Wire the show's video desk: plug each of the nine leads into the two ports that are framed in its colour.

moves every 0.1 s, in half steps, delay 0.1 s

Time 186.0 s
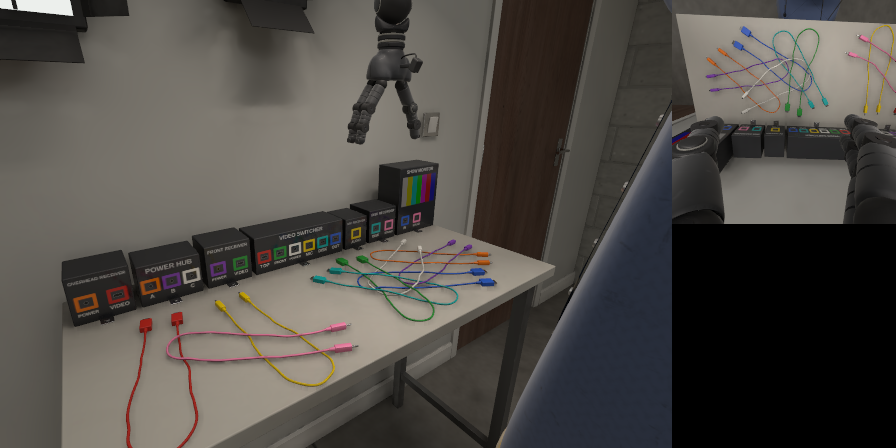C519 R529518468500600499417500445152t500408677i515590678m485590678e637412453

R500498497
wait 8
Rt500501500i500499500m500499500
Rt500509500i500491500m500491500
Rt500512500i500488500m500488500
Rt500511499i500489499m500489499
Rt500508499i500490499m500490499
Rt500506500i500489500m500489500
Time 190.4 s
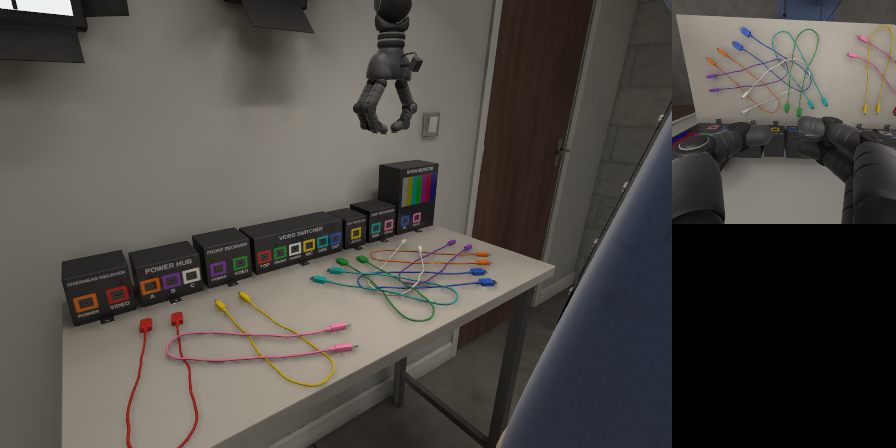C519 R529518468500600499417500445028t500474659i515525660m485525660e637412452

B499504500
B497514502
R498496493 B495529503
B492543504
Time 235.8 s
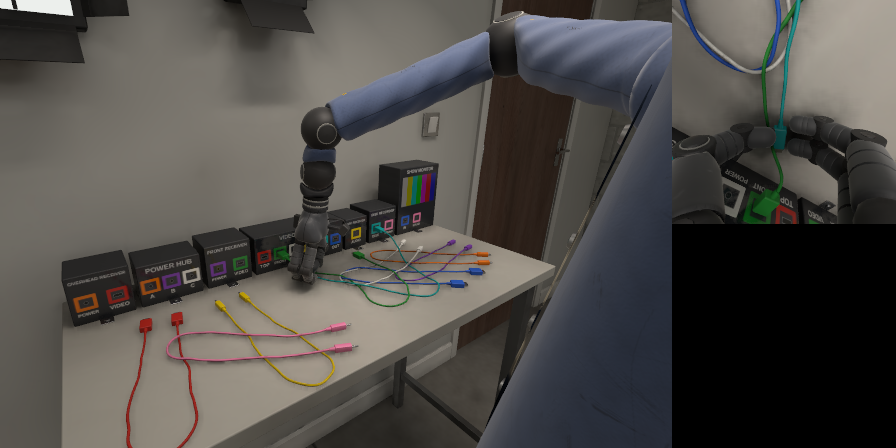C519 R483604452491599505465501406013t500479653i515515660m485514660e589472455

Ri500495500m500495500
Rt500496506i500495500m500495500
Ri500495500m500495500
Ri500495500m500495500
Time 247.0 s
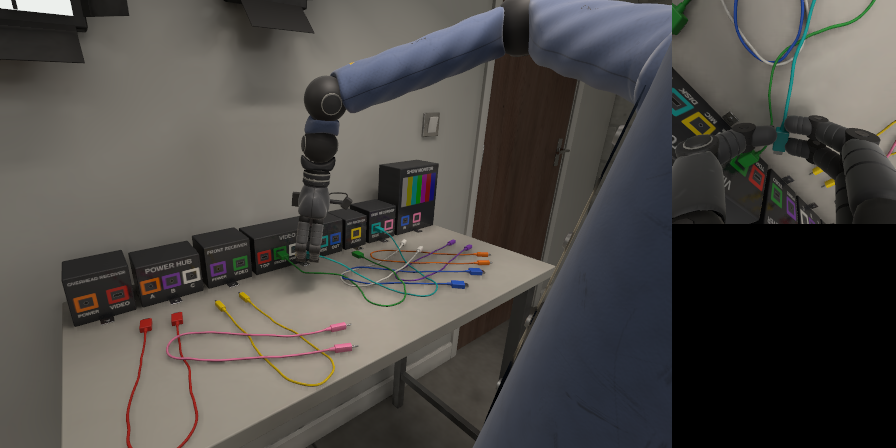C519 R485588450489599501491500400008t500480659i515510659m485512661e593462452

R552492554498566499500t500514493i500491495m500487493e544512502
R550504549498566496500t500515492i500490495m500486493e539522505
R543508552498564499500t500516491i500489494e529524505
R528522555498554499500m500485492
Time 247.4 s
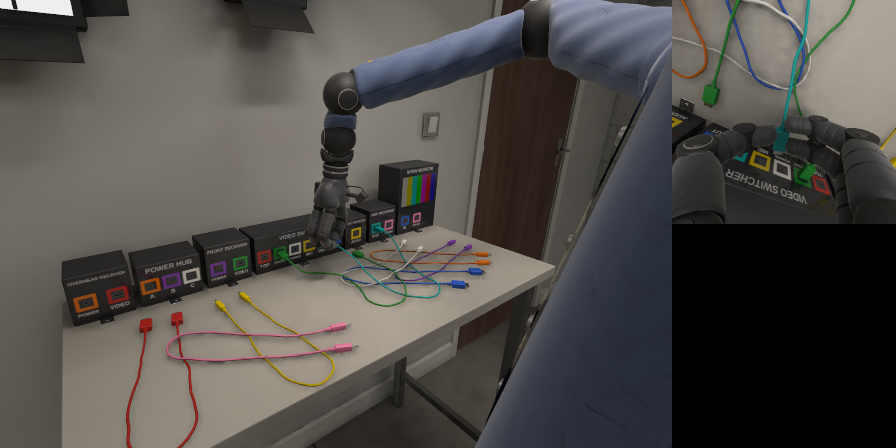C519 R496587462492600504445499416008t500481659i515510659m485512661e604463453

R512534553498542499500
R497536543501524498500t500514492i500491495m500486493
R489528527501510498500t500512494i500492496m500488494
R491512511t500514493i500491496m500487494
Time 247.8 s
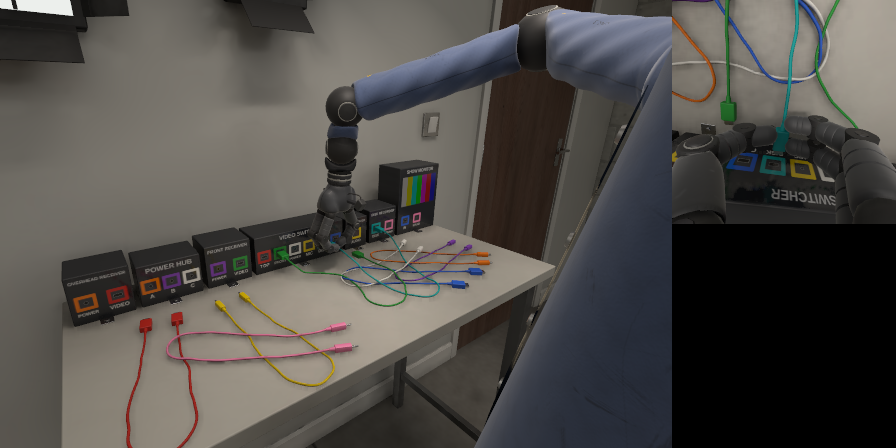C519 R498594473494600505426499433008t500480659i515509659m485512661e604469454

R497502500t500512494i500493496m500488494
hold
Ri500492496m500488494
R498496499502500501500
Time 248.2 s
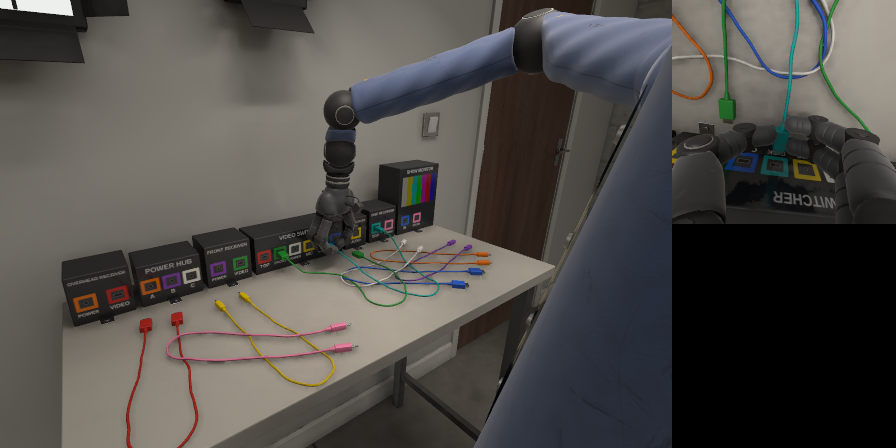C519 R497595474494600505425499433008t500481659i515510660m485513661e603470455

R493496505500500503500
R490496513499500504500
R489496514499500504500
R489496514501502506500
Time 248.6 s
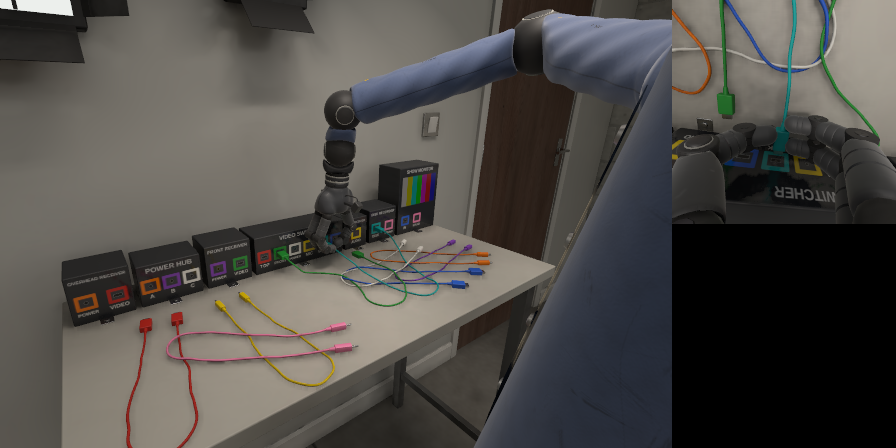C519 R496595476492600505425497433008t500480659i515510660m485513661e603471455

R489498511
R490500510
R491500508
R492498507t500513493i500491495m500487493
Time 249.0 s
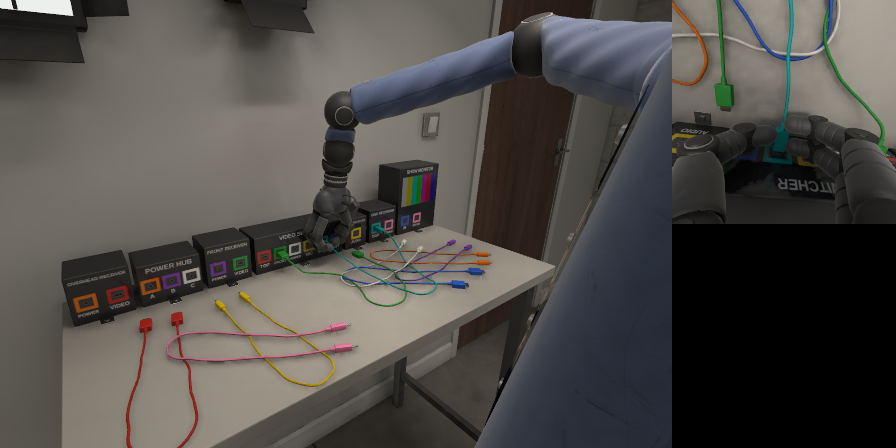C519 R494595478490599505425496434008t500481659i515509660m485513661e603472455

Rt500515492i500490495m500486493e490498500
Rt500516491i500489494m500485492
hold
hold
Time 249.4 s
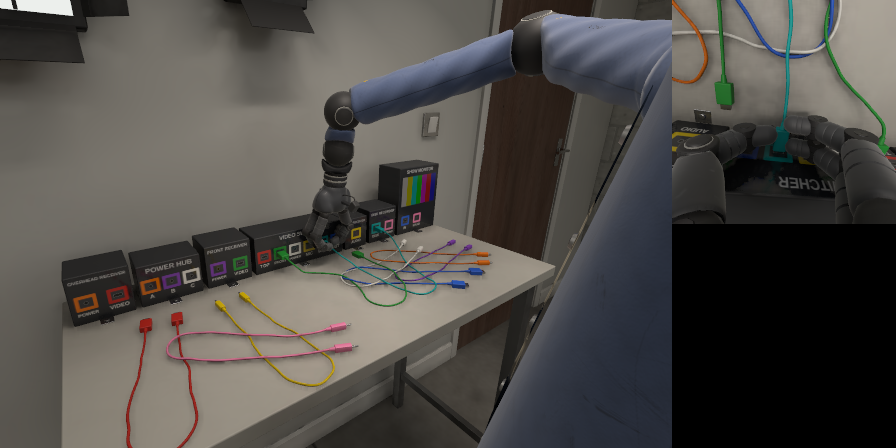C519 R494595479490599505425496434008t500481659i515509659m485513661e602471455

R492496507t500519489i500487493m500482491
R490496510t500524484i500483489m500478487
R487496513t500525483i500482489m500477486
R485494516
R484494518t500526483
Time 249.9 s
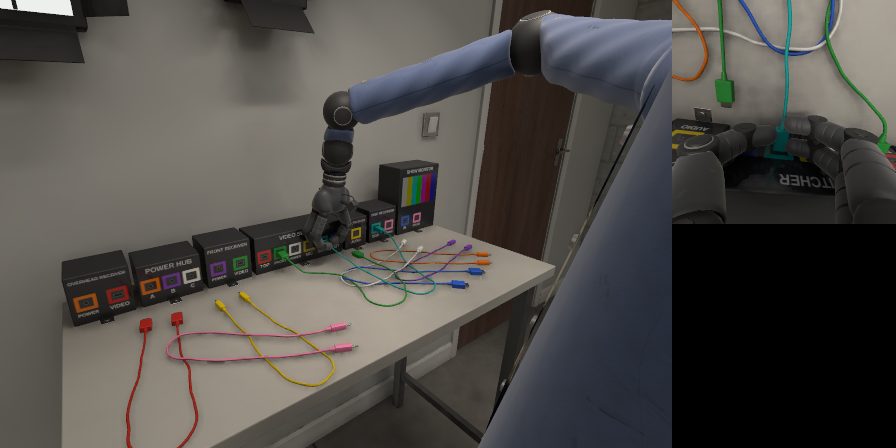C519 R493595479490599505425496434007t500481659i515509659m485512661e601471455

R484494520
R485500519
R486504517
R489504511
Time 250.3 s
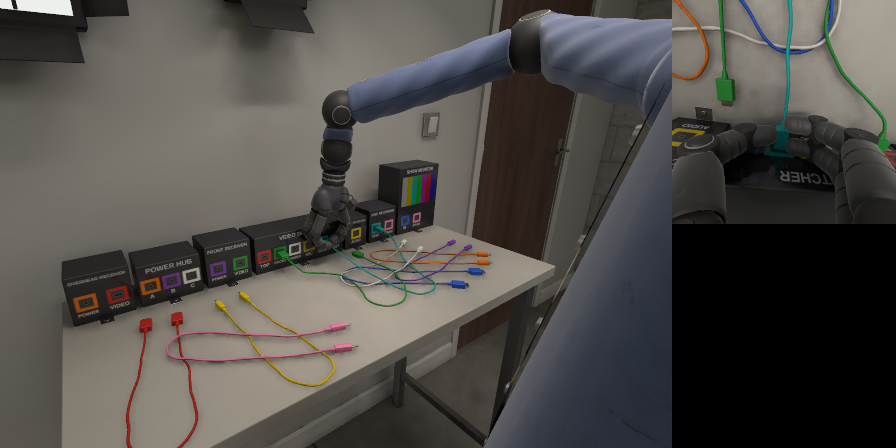C519 R493595480490599505424496435007t500481659i515509659m485513661e601472455

R493502505
hold
R493500505
hold
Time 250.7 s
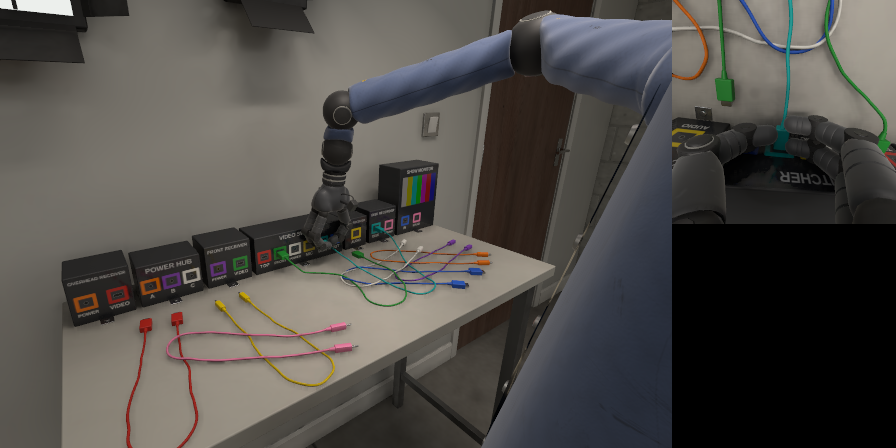C519 R493595480490599505424496435007t500481659i515509659m485513661e601472455

hold
Rt500523484i500484490m500479487
Rt500513491i500494495m500490493
Rt500501498i500507500m500504498
Rt500496500i500512501m500508499
Rt500496500i500512502m500508499
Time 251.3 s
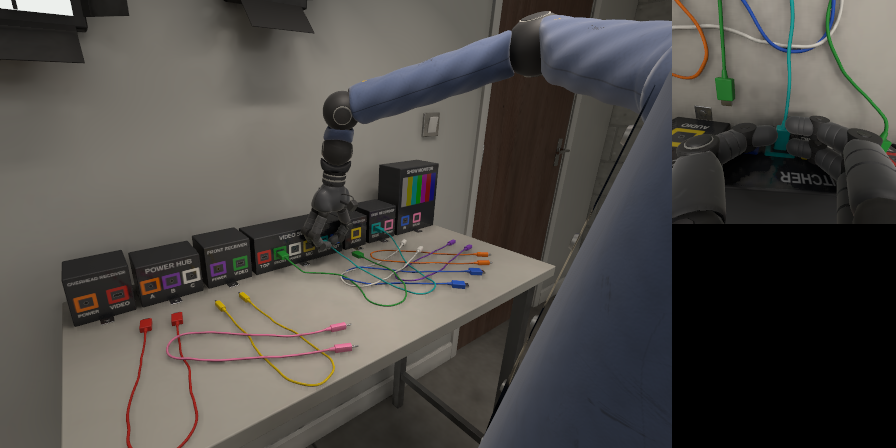C519 R493595480490599505425496434010t500481658i515512658m485515660e602472455

Rt500496501i500510502m500508501
Rt500499500i500503501m500509502
R494494498
R497486495t500498500i500501500m500510503
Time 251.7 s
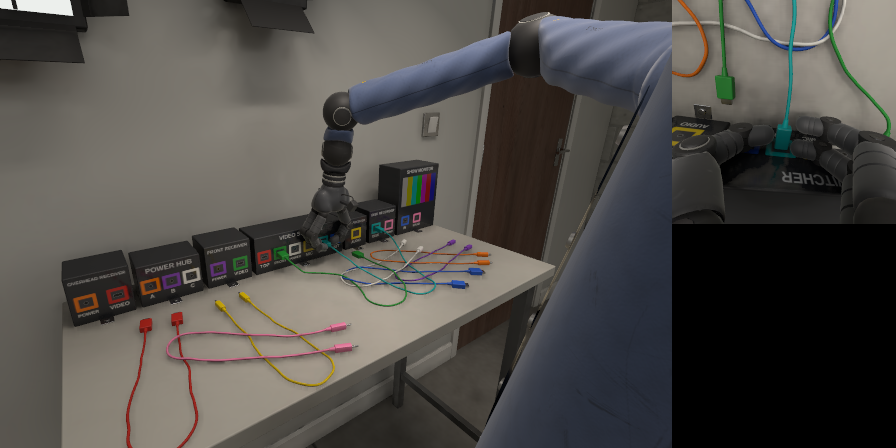C519 R493595481490599505425496434022t500477659i515523660m485520658e602472455

R500468490i500501500m500509503
R516454477t500496500i500503500m500510502
R540446455501500498500i500503500m500505500e543474491
R567460466502500497500m500499499e560476488
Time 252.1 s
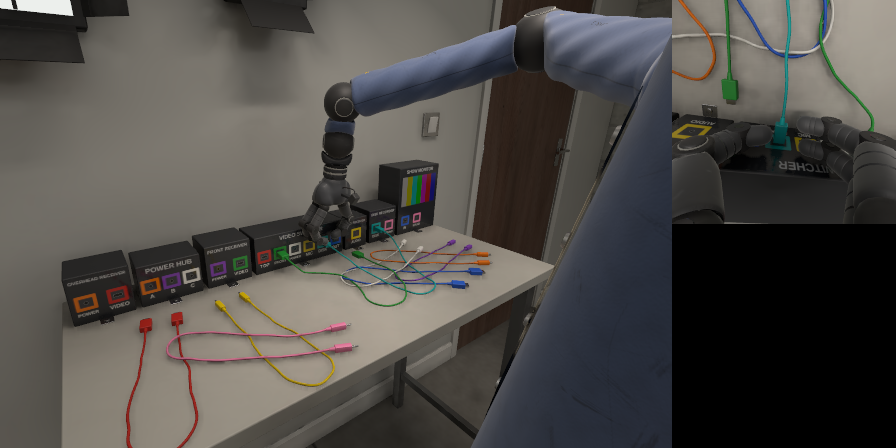C519 R495589478490599505425496434031t500474659i515524660m485530661e604469454

R585482508504502495500m500495499e566492491
R583514537504502495500e559514496
R566536539e543526501
R543540529e526526503
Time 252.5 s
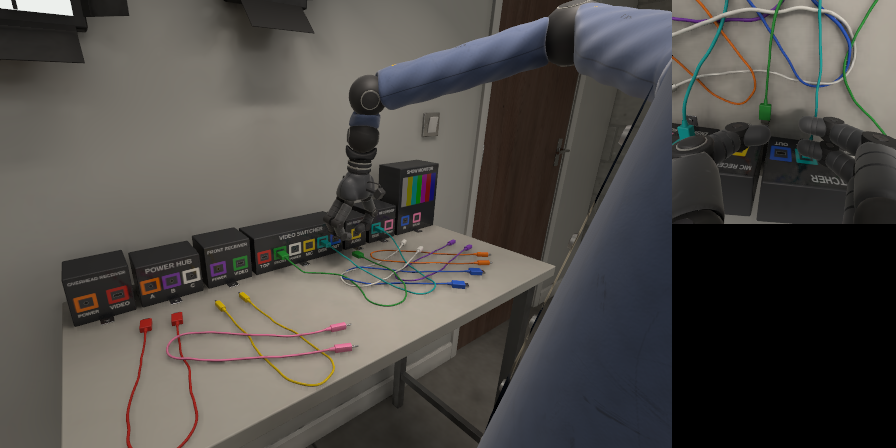C519 R511588480492599508424499435031t500473658i515526660m485527660e618467452

R528532517
R515518507
hold
R501498498
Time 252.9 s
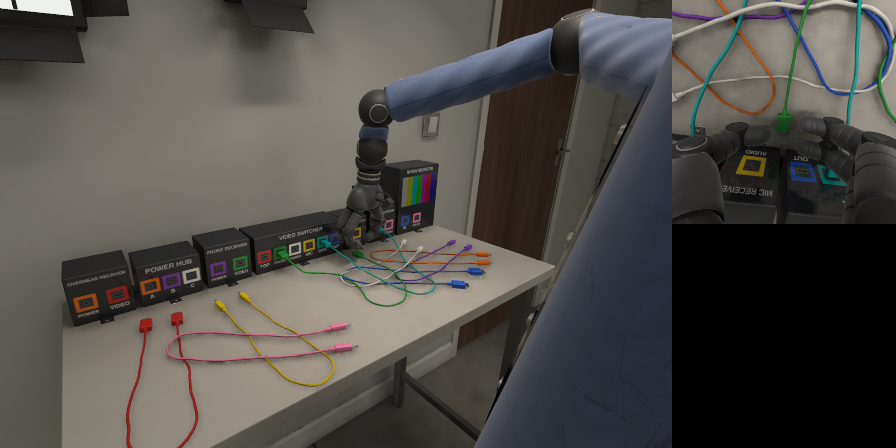C519 R517594484492599508424499434031t500473659i515526660m485526660e622470453

R500498497
hold
hold
R498516496501506498500
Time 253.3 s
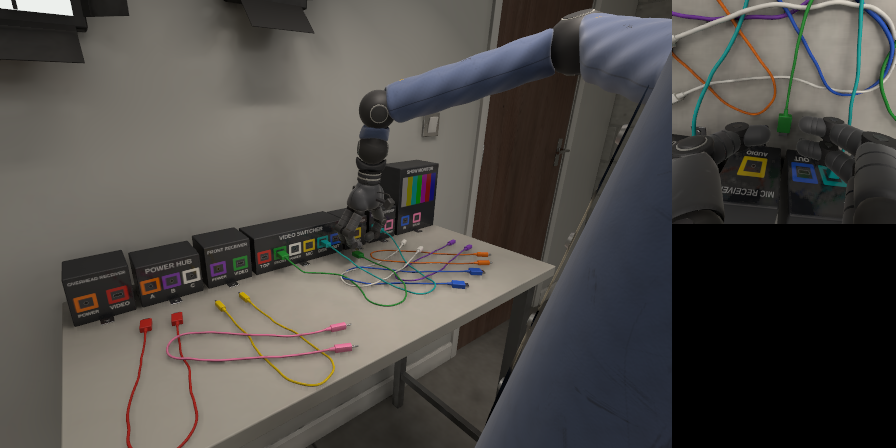C519 R517595484492599508424500435031t500473659i515526660m485526660e622471453

R498534496501512498500
R497542498500510500500
R498536499500506500500
R500528497
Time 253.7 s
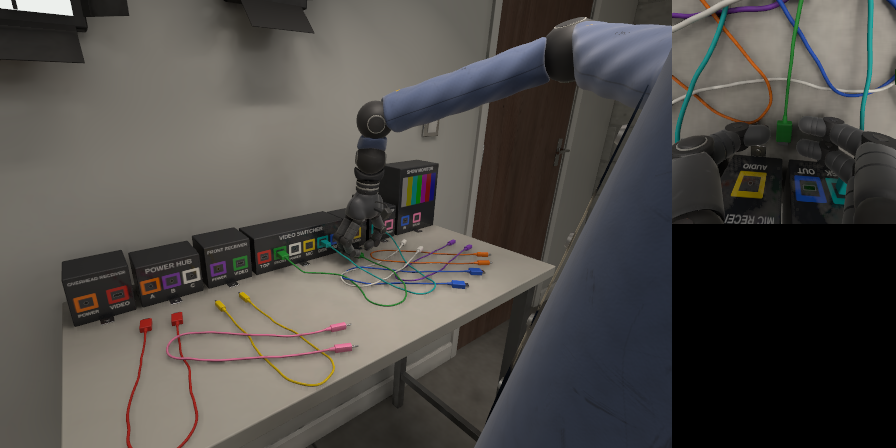C519 R517602484494599509421500439031t500473659i515526660m485526660e620474454

R500518497
R498508496e496506502
Re494500501
hold
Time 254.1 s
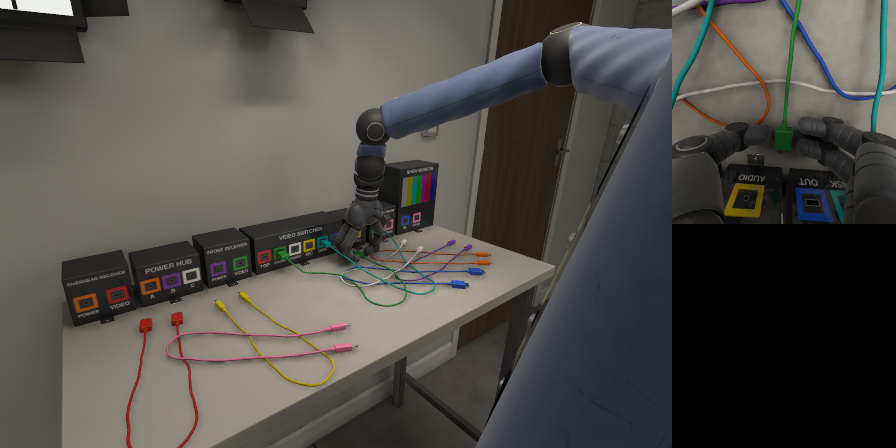C519 R516605484494599509420500440031t500473658i515525658m485526660e619476454

Rt500503500i500498502m500496500
Rt500504500i500497502m500495500
Rt500504500m500495500
Rt500504500i500497502m500495500
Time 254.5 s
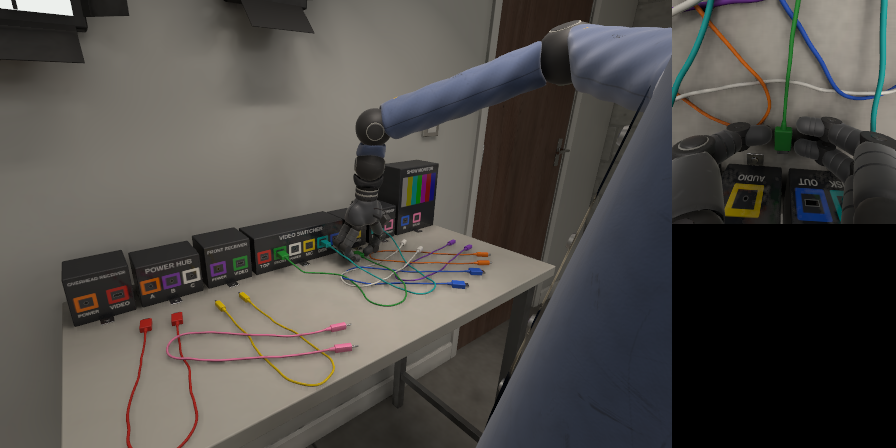C519 R516605484494599508420500440025t500475659i515523659m485523660e619476454

Ri500497502m500495500
Rt500503500i500497502m500495500
Rt500504500i500497502m500495500
Rt500499500i500497502m500500499
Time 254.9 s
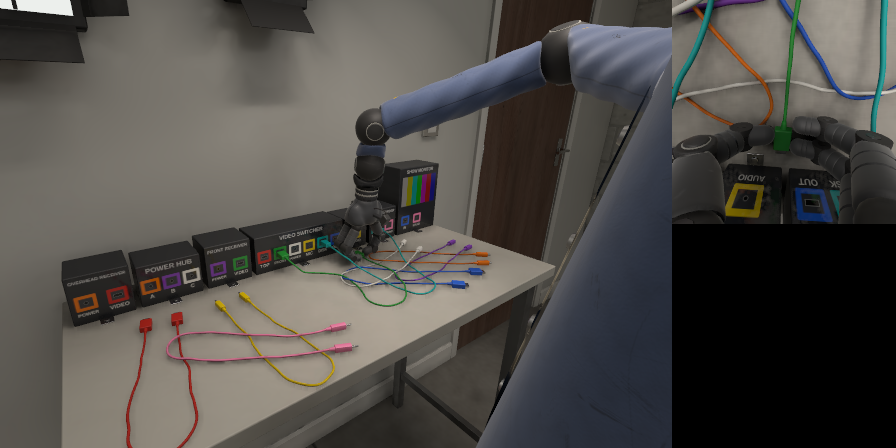C519 R516605484494599509420500440018t500478659i515519659m485518661e619476454

Ri500496501m500501499
Ri500496501
Ri500497501
Ri500497502
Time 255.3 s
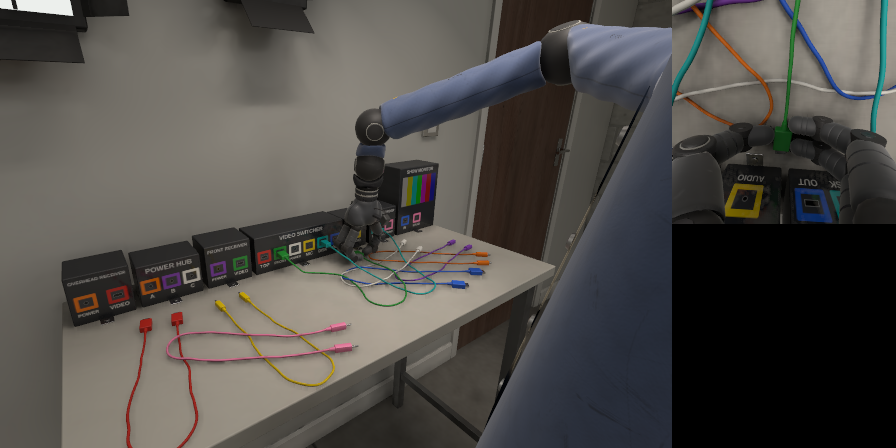C519 R516605484494599509420500440016t500477658i515513658m485519660e619476454

Ri500497502
Ri500497502
Ri500497501
Rt500504499i500500501m500498499
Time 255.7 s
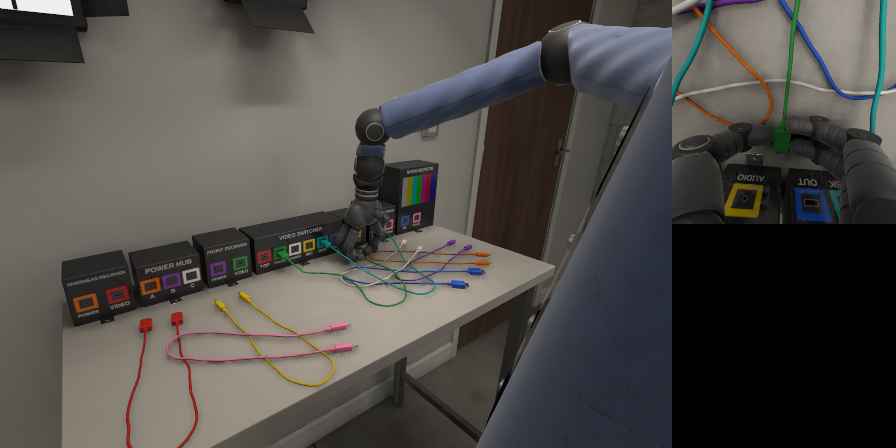C519 R516605484494599508420500440015t500477658i515510659m485519660e619476454

Rt500510496i500496498m500494497
Rt500515493i500492496m500490495
Rt500515493i500490495m500488495
hold
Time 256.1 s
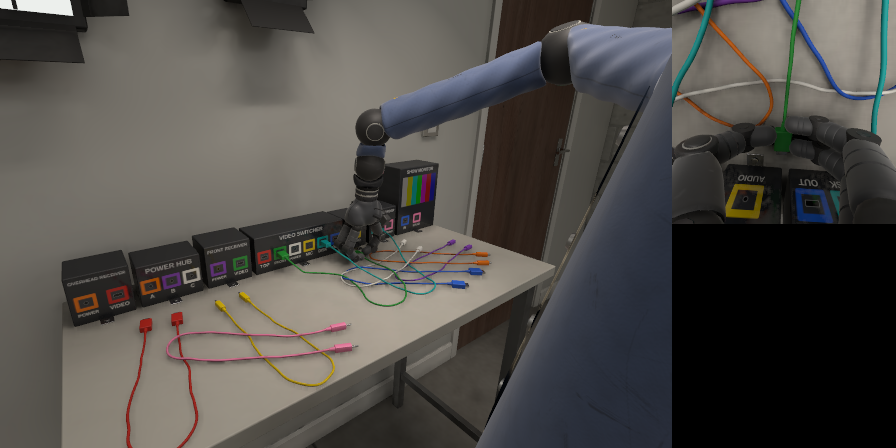C519 R516605484494599508420500440011t500480657i515510658m485518659e619476454

hold
R502488497
R502474497t500514493
R500458497
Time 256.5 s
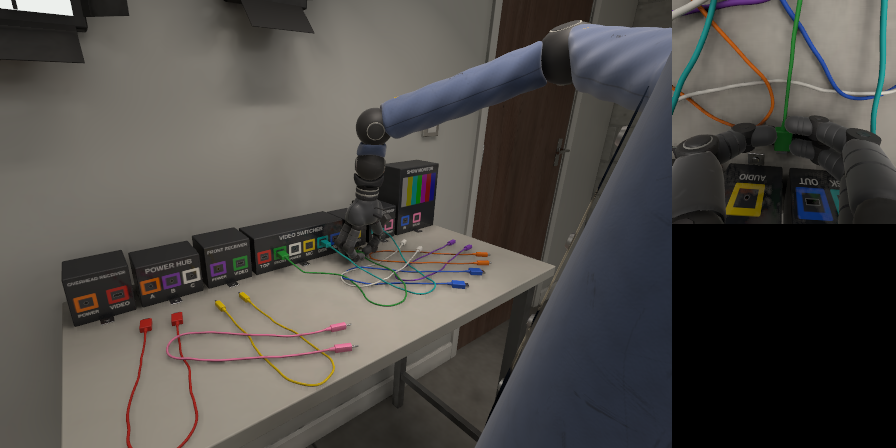C519 R517604484494599509420500440011t500480658i515510659m485518660e619475454

R498448496
R498450496
R500460497
R500478497
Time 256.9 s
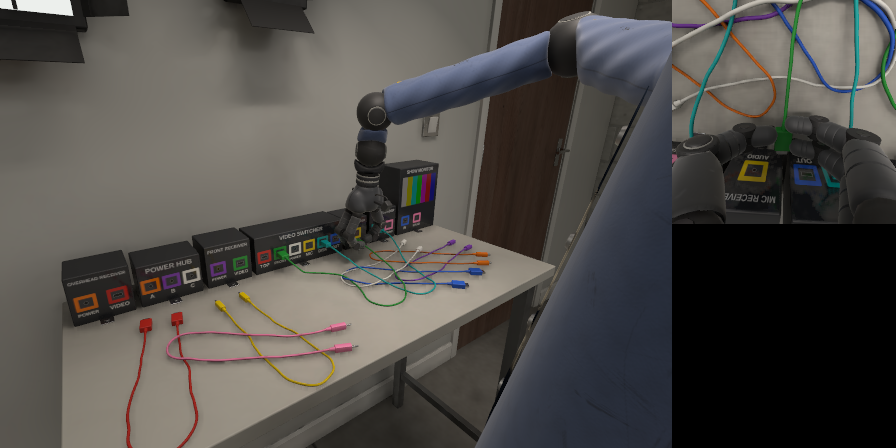C519 R517595484494599509420500440011t500481658i515510659m485518660e621472453

R500492497
hold
hold
hold
hold
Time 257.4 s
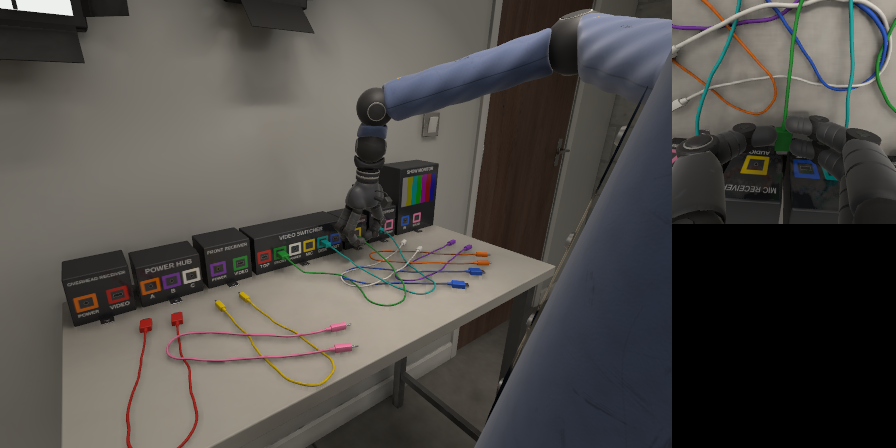C519 R517593484494599509420500440011t500481658i515510659m485518660e621471453

R485480486
R467464471e474482500
R437448451499500502500e454472500
R417442435496502502500e442470500
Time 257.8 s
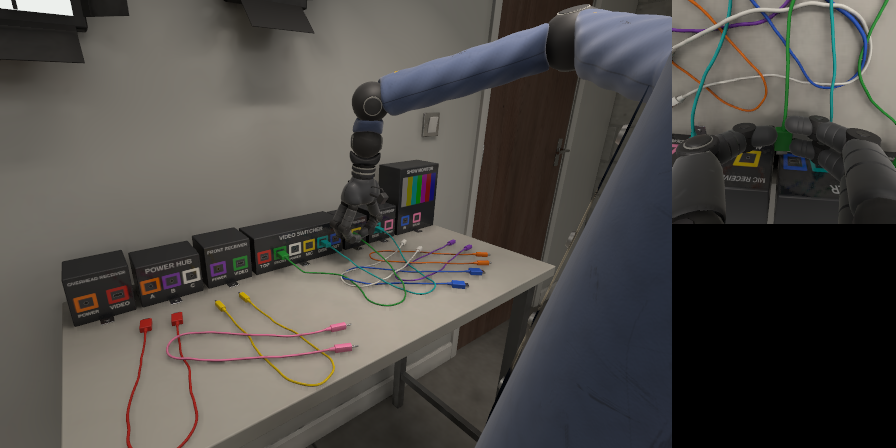C519 R512589480494599509420500440011t500481658i515510659m485518660e619469453

R402442423495502503500e430476501
R399452418492500504500e428482502
R394466415491500505500e420490501
R390482414492502507500e415500502
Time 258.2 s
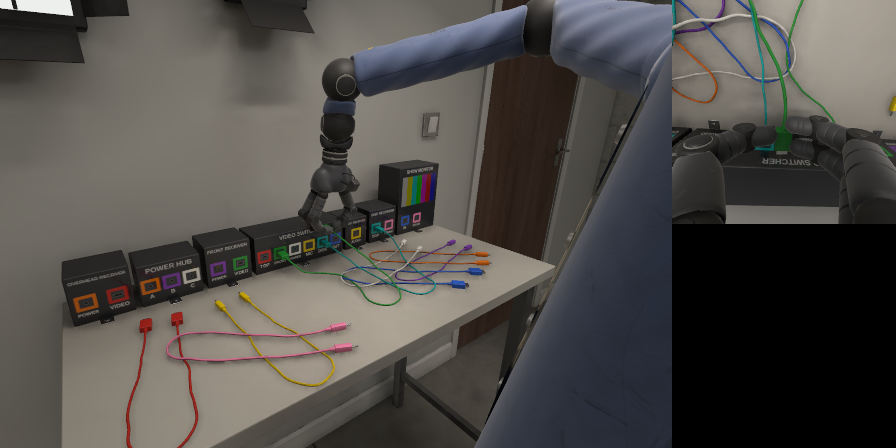C519 R492578464491600505420496441011t500481658i515510659m485518660e605462452

R390500414492502507500e411514504
R391516415492500507500e411524504
R395534417492500507500e411536504
R399544428492502507500e412546502
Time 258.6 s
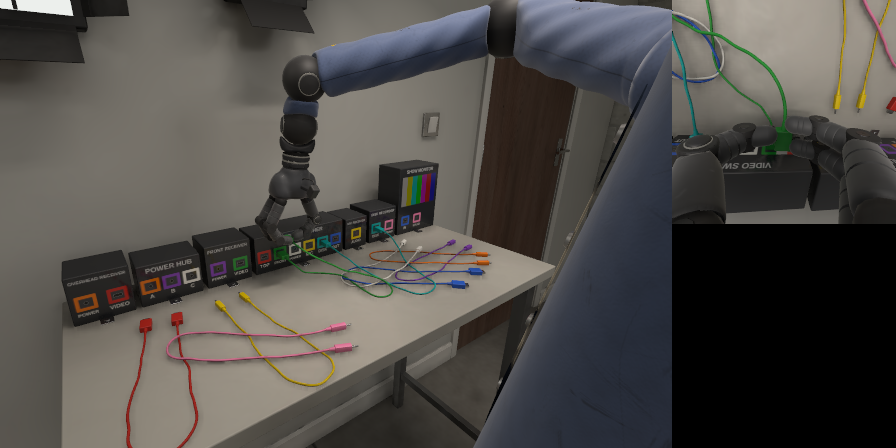C519 R469580446488599499419490442011t500481658i515510659m485518660e586463452

R410552452493502505500i500489495m500487494e423548501
R426556480496500505500e436548501
R452548503e460540502
R473534515e480528502
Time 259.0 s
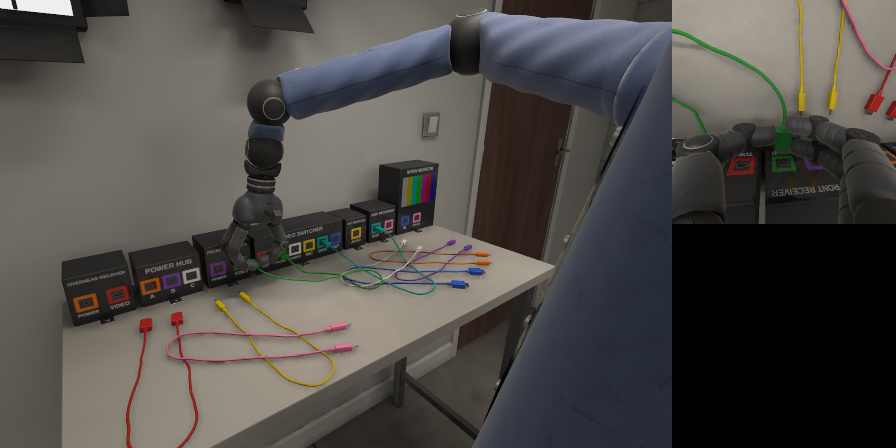C519 R451591438485599496419485443011t500481658i515510659m485518660e568471452

R489516511
R498502503
hold
hold
